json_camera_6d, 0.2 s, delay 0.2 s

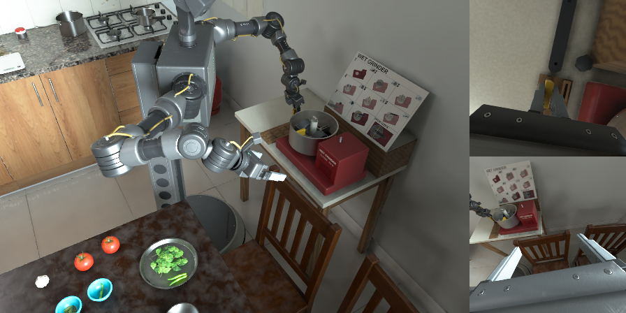R 104 29 1174, 70 15 70, 54 52 -66, 110. L 334 -250 2084, 28 60 75, 49 58 -65, 13. Base. Camera 1314, -1 -74 -67
{"right": {"position": [0.104, 0.029, 1.174], "rotation": [0.466, -0.838, -0.284, 0.541, 0.523, -0.658], "gripper": 0.110}, "left": {"position": [0.334, -0.250, 2.084], "rotation": [0.827, -0.548, 0.127, 0.487, 0.585, -0.649], "gripper": 0.013}, "base": [0.000, 0.000, 0.000]}

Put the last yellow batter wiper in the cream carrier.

{"right": {"position": [0.104, 0.029, 1.174], "rotation": [0.466, -0.838, -0.284, 0.542, 0.523, -0.658], "gripper": 0.110}, "left": {"position": [0.333, -0.306, 2.033], "rotation": [0.827, -0.547, 0.128, 0.487, 0.585, -0.648], "gripper": 0.000}, "base": [0.000, 0.000, 0.000]}
